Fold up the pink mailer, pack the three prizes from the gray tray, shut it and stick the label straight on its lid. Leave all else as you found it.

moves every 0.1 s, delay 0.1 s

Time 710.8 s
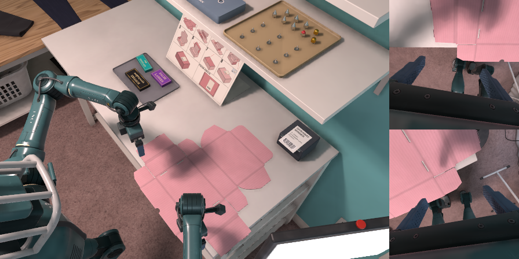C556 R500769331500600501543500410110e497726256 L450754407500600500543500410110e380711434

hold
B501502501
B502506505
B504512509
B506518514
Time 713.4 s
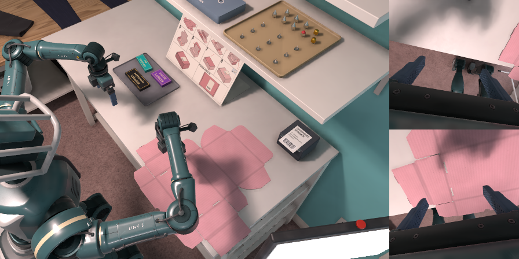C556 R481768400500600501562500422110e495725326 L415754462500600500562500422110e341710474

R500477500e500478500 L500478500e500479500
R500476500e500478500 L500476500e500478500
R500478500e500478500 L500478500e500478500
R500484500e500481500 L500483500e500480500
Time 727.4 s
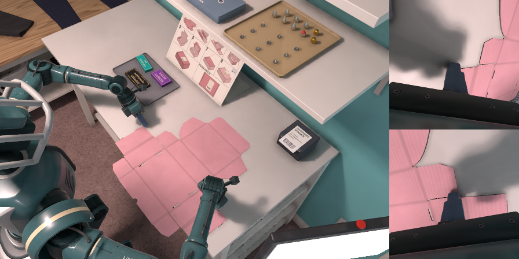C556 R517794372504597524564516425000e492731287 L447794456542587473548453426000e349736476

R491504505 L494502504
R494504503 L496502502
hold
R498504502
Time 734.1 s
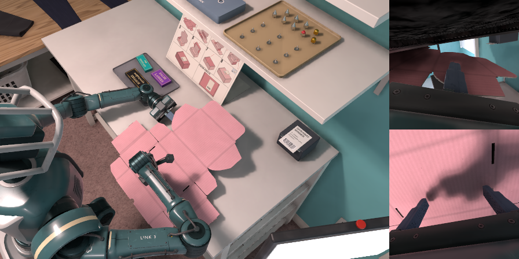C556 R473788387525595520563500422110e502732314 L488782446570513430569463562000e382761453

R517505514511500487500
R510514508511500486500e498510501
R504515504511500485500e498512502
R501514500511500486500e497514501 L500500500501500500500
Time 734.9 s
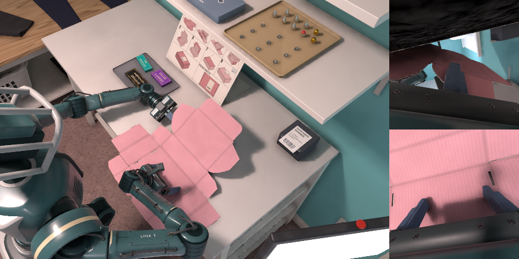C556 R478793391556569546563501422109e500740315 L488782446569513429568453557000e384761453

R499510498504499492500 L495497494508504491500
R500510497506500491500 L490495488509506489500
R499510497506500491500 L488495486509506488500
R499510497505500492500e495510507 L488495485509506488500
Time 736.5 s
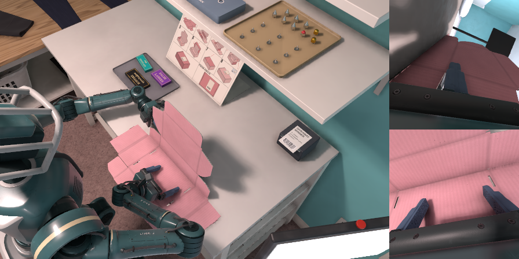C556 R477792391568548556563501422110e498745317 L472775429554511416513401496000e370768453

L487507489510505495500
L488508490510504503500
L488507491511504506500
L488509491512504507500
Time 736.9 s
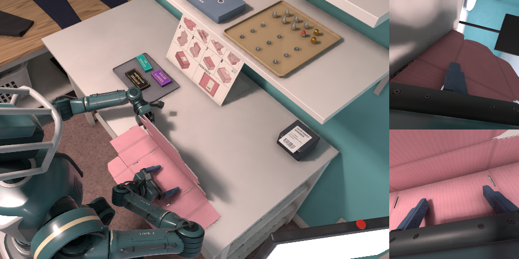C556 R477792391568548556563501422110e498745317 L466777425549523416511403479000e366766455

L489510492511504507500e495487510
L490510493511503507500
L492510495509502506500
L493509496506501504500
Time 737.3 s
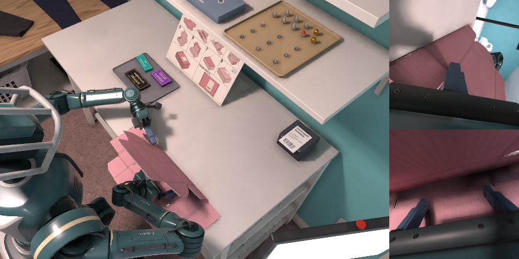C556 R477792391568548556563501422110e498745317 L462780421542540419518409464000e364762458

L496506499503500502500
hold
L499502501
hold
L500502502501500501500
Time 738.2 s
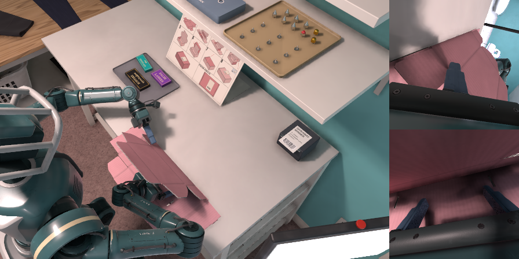C556 R477792391568548556563501422110e498745317 L463781425546549426527413459000e363759460

L506503519506490504500
L503505519505491504500
L501506520505492504500
R501510498497500502500 L500508519505491505500
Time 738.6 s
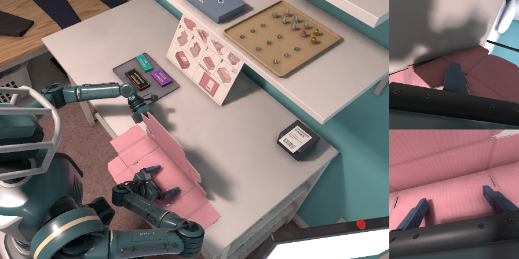C556 R477792391568548556563501422110e498745317 L465783434552558437538418457000e361756462

R501511498495500504500 L498511517505491505500
R502511498493500507500 L495513516505491504500
R502511497492500508500 L493514515505491504500
R501511497491500509500 L492513512505492504500
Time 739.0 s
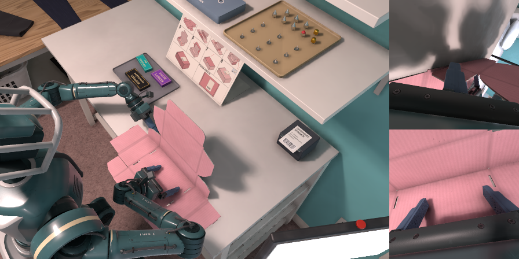C556 R478792392564555554564501423110e499744316 L463788441556565449549424457000e357754463

R501511498489501512500 L490505504503495503500
R501512498487501514500 L488496493501498501500
R501512497487500515500 L486488480
R501512497486500515500e504489498 L487485469e488491504
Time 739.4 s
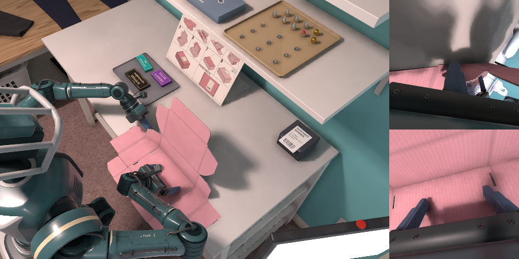C556 R478793392554572545563501423110e500740314 L457787438557568454553427457000e350752464

R501512497486500515500e503489500 L497486461
R501512497486500515500e502492500 L508490458
R501512497487500515500e501493501 L518498462
R501512497487500515500e500497502 L525505469
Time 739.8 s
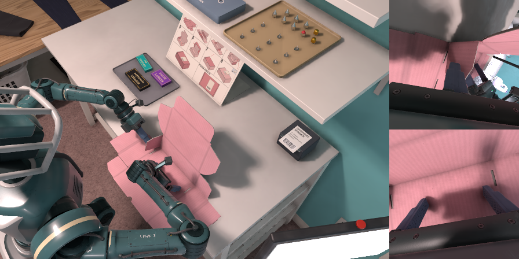C556 R478793392537588531563501423110e502734314 L459783421557568454553427457000e355752464

R501512497487500515500e500498503 L528511478
R501512496487500514500 L528514487
R500512496487500514500 L526513495
R500512496487500514500 L522511501
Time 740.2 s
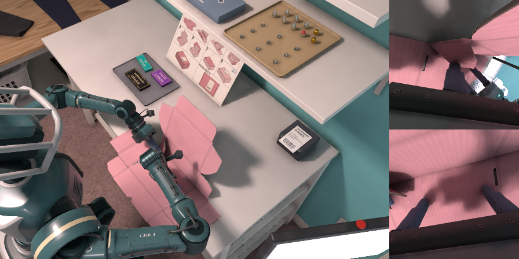C556 R478794392517597515563501423110e502732316 L471788414557568454553427457000e368757461

R500512496488500514500 L513507502
R500511496489500513500 L501501501
R500511496492500508500 L482492502
L466485505
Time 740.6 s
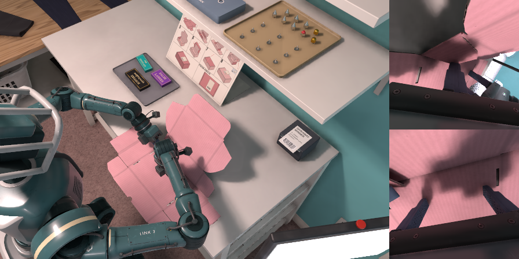C556 R478794392500600501563501423110e501733320 L471788415557568454553427457000e367757461

L463484515
L467487526
L467487531
L464486530500500500510
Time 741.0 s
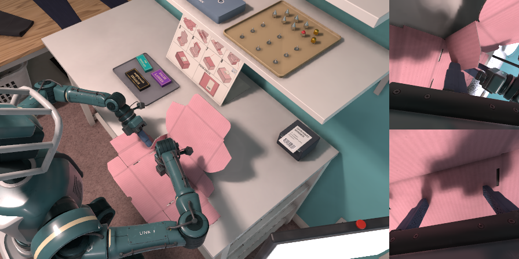C556 R478794392500600501563501423110e501733320 L455781425557568454553427457000e350751465

L463487525499501499507
L463491517496503497515
L464497501492505493500
L466503486489506490520
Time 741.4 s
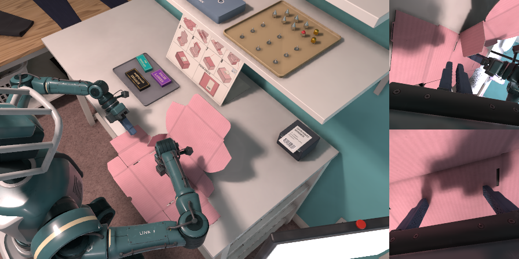C556 R478794392500600502563501423110e501733320 L438777431559562448547421460016e330743464

L467506479488507489500
L466506478488507489517
L466506479488507488500
L467507480488507488512
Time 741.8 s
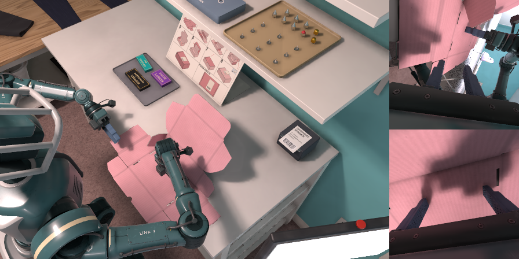C556 R478794392501600502563501423110e501733320 L423780422562541433529409471042e316737459

L470511481488507488500
L475517481487507489500
L487526481488505490500
L501530478490504492500
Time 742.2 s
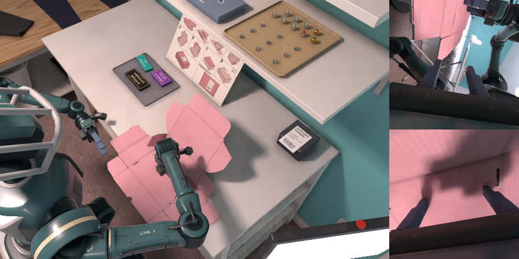C556 R478794392501600502563501423110e501733320 L412787414561517423511401487050e313742455

L516520470495502495500e510548483
L528507463e514540486
L533501461500500501500
L531498464500500501500
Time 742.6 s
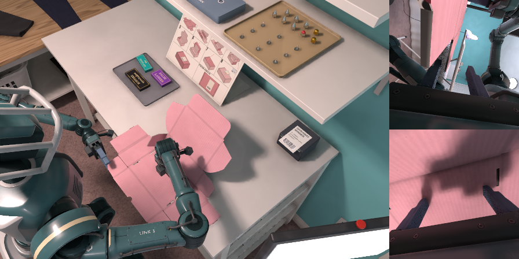C556 R478794392501600502563501423110e501733320 L423793398560510421506400492050e319761449

L519488478
L507478493501498501500
L504474502501496501500
L506474505500495500500
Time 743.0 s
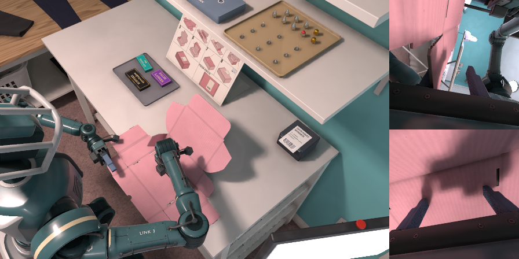C556 R478794392500600501563501423110e501733320 L428785393562511423507401491051e322761451

L510474508500495500500
L513477510501496500500
L517481513502495501500
L520486515503495502489
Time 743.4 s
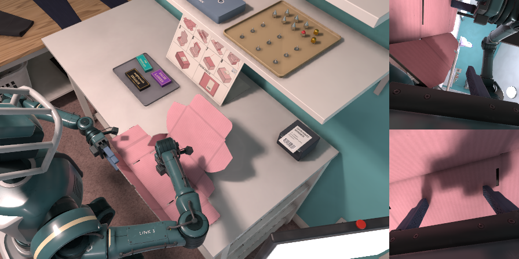C556 R478794392500600501563501422110e501733320 L433776397567514427510401490051e324757454

L521494515506495506500e518484517
R500510496 L521502514510496509478
L519507514511497510500
L517512514511498511485
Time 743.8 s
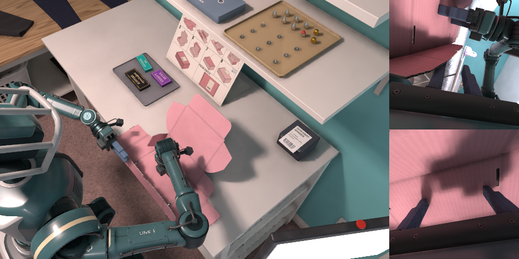C556 R478794392501600502563501422110e501733320 L441775402568530433521405479028e332750462

L515516514511499511500
L514516514510499509500
L509513510
L503508506503499502500
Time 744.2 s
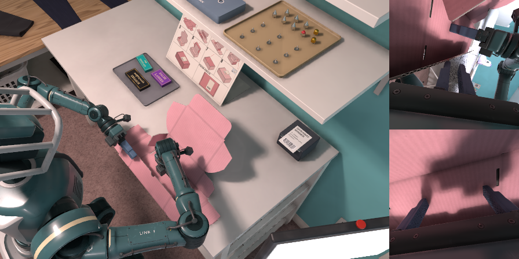C556 R478794392501600502563501422110e501733320 L446780406564545438533411468016e340747465

hold
hold
L484505501504499505484
L468507500507498508500
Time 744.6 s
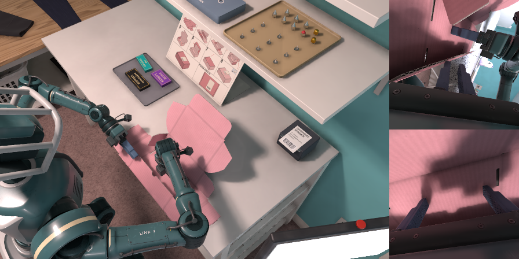C556 R478794392500600501563501422110e501733320 L444780406563549440535413466017e339746465

L461511502508498509500
L461516506508499510500
L466522513508499510500
L474526518508500509500
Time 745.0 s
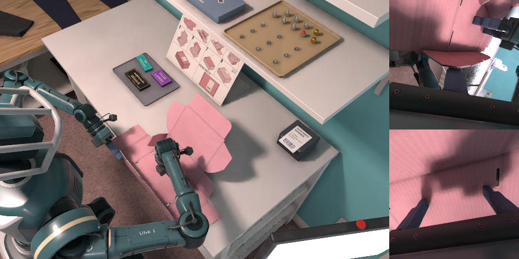C556 R478794392501600502563501422110e501733320 L428786408557563448547423457000e327738464

L491514517505501505500
L508499514502503502500
L524489511500505501500e523505507
L536485507500506501500e538510509
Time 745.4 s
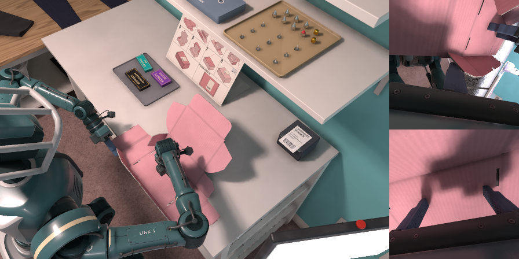C556 R478794392501600502563501422110e501733320 L429787415552568448548427452000e330738465

L541486496500507500500e546513508
L541490484500507500500
L534499476500509500500
L525506473500511500500
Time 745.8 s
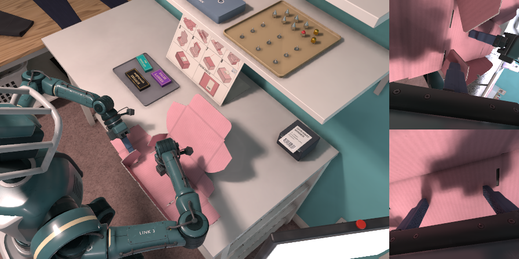C556 R478794392501600501563501422110e501733320 L446783409545568442542427446000e351744467

L515512471500511500500
L508514471500510499500
L501513474500508500500
L496510479500505500500
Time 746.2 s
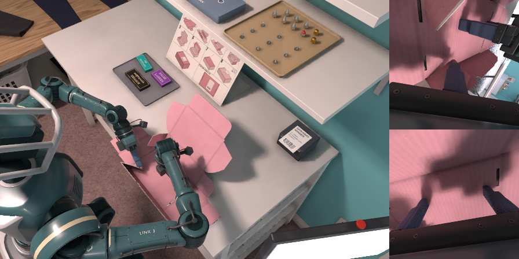C556 R478794392501600501563501422110e501733320 L450788397536568436533427440000e363750465

L496506488
L499501499
L503492518500496500500
L504484535500491500500
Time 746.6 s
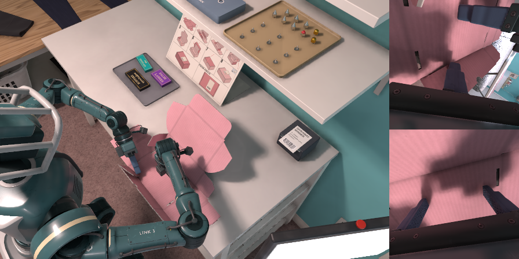C556 R478794392500600502563501422110e501733320 L449788397536568436533427441000e362750465

L494484540500488500500e469481509
L483486536501487501500
L481479527505491504500
L486469518508496507510
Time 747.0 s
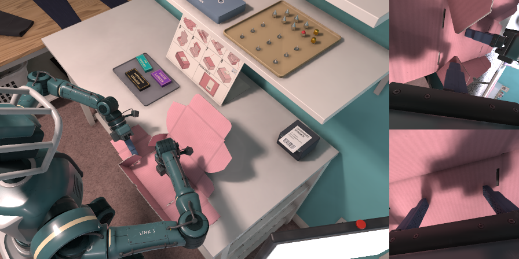C556 R478794392501600502563501422110e501733320 L444780412545571446545429445000e349741468

L493467510510499509500
L498467506512499510522
L502468503512500510500
L504471501511500509500
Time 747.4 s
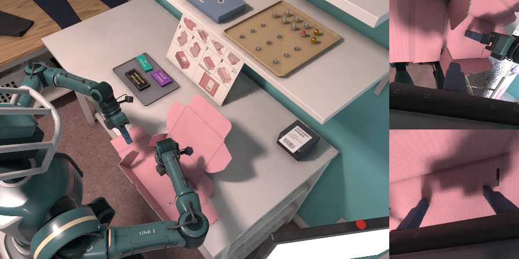C556 R478794392501600502563501422110e501733320 L442765415535584459554446435003e356732470

L504483500507500506500
L502495500
hold
hold
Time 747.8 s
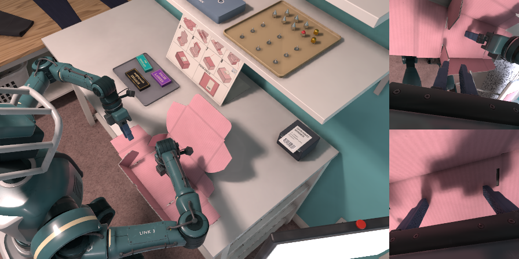C556 R478794392501600502563501422110e501733320 L442760415530589465557453432022e362728471

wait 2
L501500501
R500506495499500501483 L502500500500500500510
R500489492500500502500 L510499498504500503500
R500468489502500504470 L517497495509500507517
R502453490504499504500 L520495493510501509500e545483492
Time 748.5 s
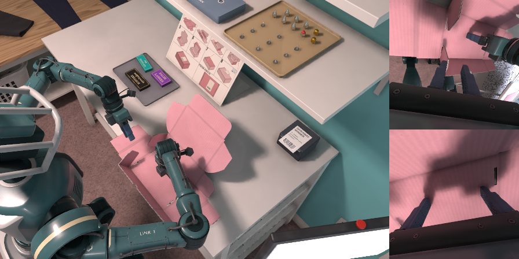C556 R478791390499600502563502422091e502730316 L445760414527591468558458430036e370726470

R503453489505499504470e505477478 L520496493510501509511
R508463485507501505500e503485470 L519498494511500508500
R515474479509504507472e501493456 L519501493511500508517
R523488473511505508500 L520506490509500507500
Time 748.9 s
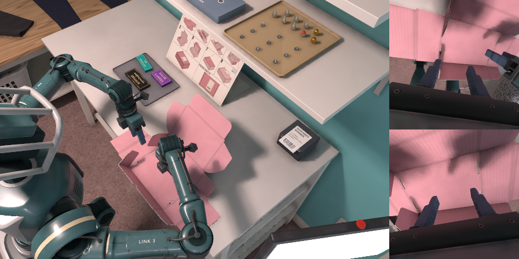C556 R481772384492599511562514423055e504724302 L453758412514598483562478425056e389719464

R528498470512506508473 L522512488508500506525
R530503469513507509500 L521519486507500506500
R531503469513507509476 L520525484506500505524
R531502468513507509500 L517531486505500504500
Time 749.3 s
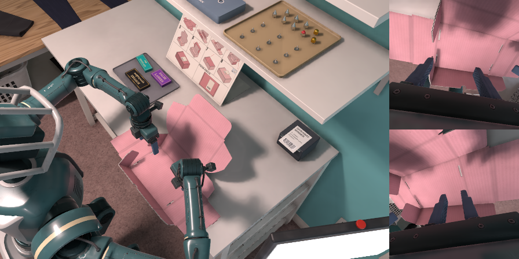C556 R494771371481593531551536422019e498726276 L463765406504600495564493423089e404719454

R531503471513506509485 L513534489505500503512
R531511481513505508500 L508536492
R532520493512504507500 L504537496500500500504
R531528505511502506500 L502539499
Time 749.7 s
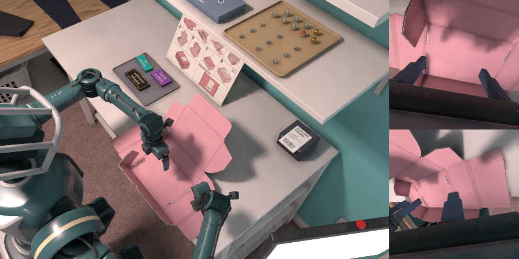C556 R508774361473582551538557428000e492728264 L468780401500600500564500423109e409727449

R530533513510500505500 L501537499e499517498
R529535517510500504500 L500529500e500511498
R524533521509500504500 L500519500
R507524531505500502500 L499512500
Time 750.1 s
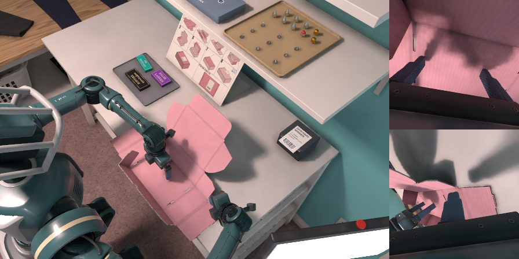C556 R521788367467571563532571437000e495738274 L468794401500600500564500423110e409732448

R490513536e506508522 L499508500
R479496516e501495499 L499509500
R475482492500500500500
R469479485
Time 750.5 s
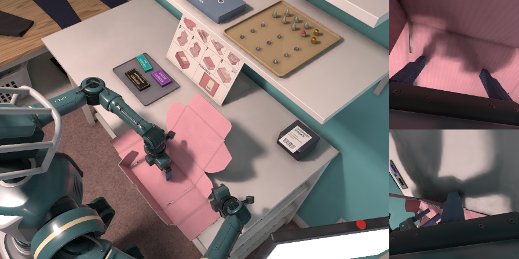C556 R516790376466568565532573439000e496737275 L468795401500600500564500423109e409732448

R464482492
R461486505
R461490516
R468498525
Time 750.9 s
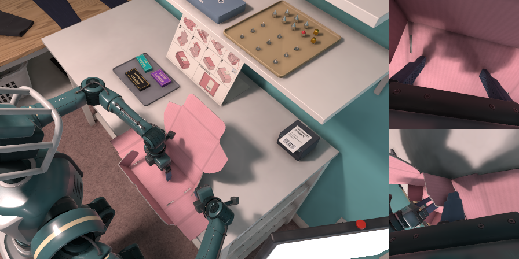C556 R500783374467568565532573439000e494734269 L468795401500600500564500423109e409733448

R475505530
R485511531e510506525
R494514530e509508527
R501513526
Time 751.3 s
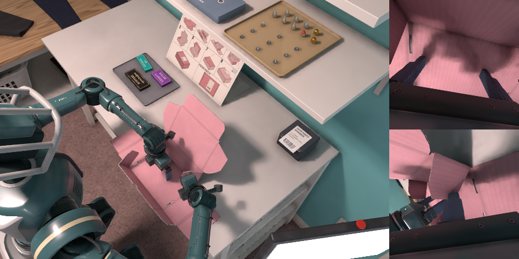C556 R491786387466568565532573440000e497738279 L468795401500600500564500423109e409733448

R505511521
R505506512
R502501501
R498492483
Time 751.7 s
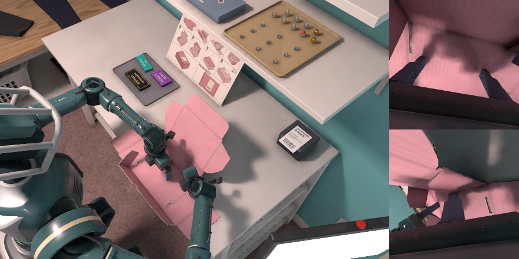C556 R491789394466568565532573440000e498740284 L468795401500600500564500423109e409733448

R498484466
R508484460
R518487461
R522487462
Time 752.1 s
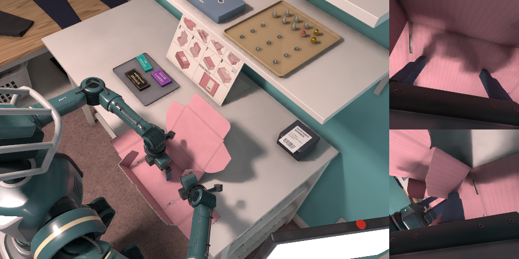C556 R493783380466568565532573440000e494735270 L468795401500600500564500423109e409733448

R521487461
R517489459
R510493458
R495502461500499500500
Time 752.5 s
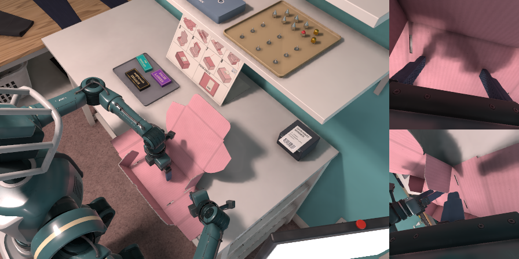C556 R502778362466568565532573440000e487729257 L468795401500600500564500423109e409733448

R480511463500497500500
R473516465500497501500
R472517467500497501500
R470518470500497500500
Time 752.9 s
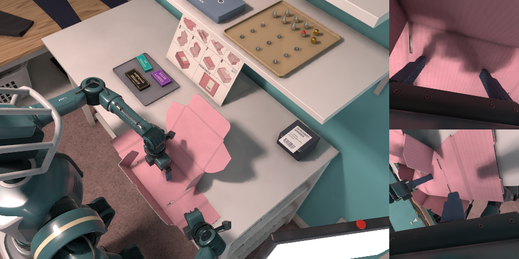C556 R493783346464568564534573441000e478721246 L468795401500600500564500423109e409733448

R468519476500497500500
R469520498
R475518519499499501500
R496503525499498501500
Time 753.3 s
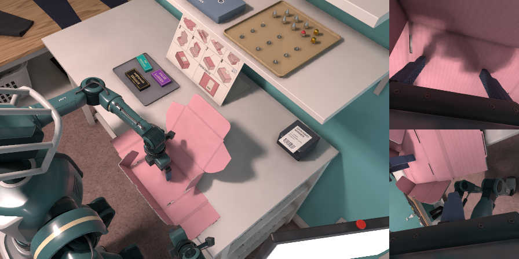C556 R479791340462568563536573442000e476720245 L468795401500600500564500423109e409733448

R517487524500496500500
R523481528500495500500
R518482535500494500500e524517527
R505486541500493500500e526516533
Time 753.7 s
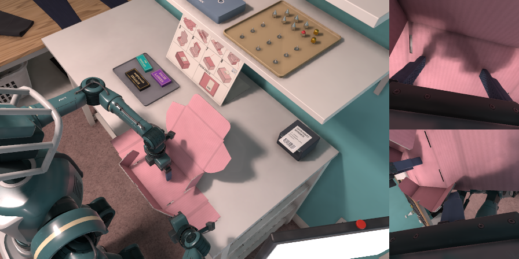C556 R484786352458568560539573444000e484728253 L468795401500600500564500423109e409733448

R493491543500492500500
R484499538500491500500
R479505530500489500500
R474511521500489500500
